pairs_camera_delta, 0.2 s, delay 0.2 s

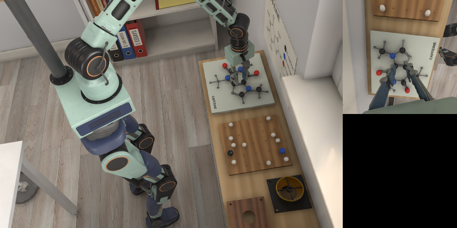R 279 -147 1495, 17 55 82, -88 45 -12, 30. Base. Camera 1260, -16 -56 -81

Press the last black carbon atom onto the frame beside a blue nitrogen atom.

position x=-21 y=+83 z=-54 rotation rx=-0.6 ry=-0.6 rz=-0.7 | base forward=+0 left=+0 turn_left=+0.0
